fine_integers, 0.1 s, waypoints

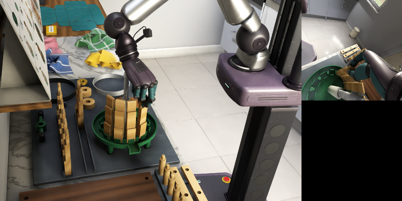R 479 233 197, 1 -3 -100, -60 80 -2, 3, tips 13 37 124, 21 54 126, 7 55 125, -9 40 62, -21 38 55. Base. Camera 630 1134 791, -16 -83 -54, -99 14 7
47891,23340,19743,9972,-29760,410,313,1348,3654,12424,2124,5411,12594,744,5521,12469,-937,4011,6224,-2058,3822,5493,0,0,0

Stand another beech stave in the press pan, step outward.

48302,23183,19056,9903,-29568,69,81,1806,6517,11140,1969,3795,11905,550,4285,11819,-951,4022,6296,-2023,3821,5469,-2,0,0
